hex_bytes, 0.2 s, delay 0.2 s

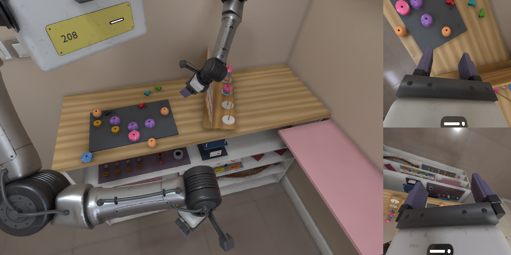R 26 598 195, 0 100 0, -73 0 -69, 94. L -11 620 751, -62 74 25, 38 0 93, 56. Base. Camera 1679, 1 76 65, 100 -1 0

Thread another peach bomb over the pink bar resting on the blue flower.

8008008008008008000007D65D49A179980486D67F800800800
